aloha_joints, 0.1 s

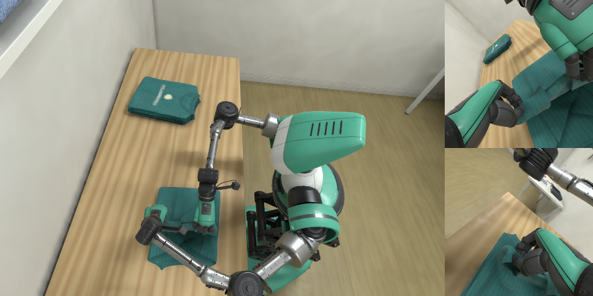R joints 109 14 -87 98 100 -57 -7, 419 160 113, -1 -1 -100, 1 100 -1, 2, tips 16 42 122, 22 59 126, 3 58 125, -13 52 122, -28 53 109. L joints 99 43 -74 74 115 -82 -59, 591 160 116, 0 -1 -100, 0 100 -1, 0, tips 17 -45 121, 19 -60 126, 5 -58 126, -13 -53 122, -28 -54 109. Torso joints 153. Base. Camera 473 574 1134, -8 -61 -79, -99 -1 11
[1.733, 0.757, -1.284, 1.299, 2.006, -1.432, -1.029, 0.00, 0.017, -0.045, 0.121, 0.019, -0.060, 0.126, 0.005, -0.058, 0.126, -0.013, -0.053, 0.122, -0.028, -0.054, 0.109, 1.910, 0.250, -1.525, 1.707, 1.745, -0.995, -0.120, 0.02, 0.016, 0.042, 0.122, 0.022, 0.059, 0.126, 0.003, 0.058, 0.125, -0.013, 0.052, 0.122, -0.028, 0.053, 0.109, 0.153, 0.000, 0.000, 0.000]

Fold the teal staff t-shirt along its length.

[1.693, 0.772, -1.283, 1.306, 1.995, -1.410, -1.058, 0.00, 0.018, -0.062, 0.113, 0.020, -0.043, 0.119, 0.005, -0.050, 0.122, -0.013, -0.053, 0.122, -0.027, -0.054, 0.109, 1.880, 0.232, -1.550, 1.701, 1.705, -0.963, -0.113, 0.00, 0.018, 0.064, 0.112, 0.020, 0.042, 0.119, 0.004, 0.050, 0.122, -0.012, 0.052, 0.122, -0.028, 0.053, 0.109, 0.153, 0.000, 0.000, 0.000]
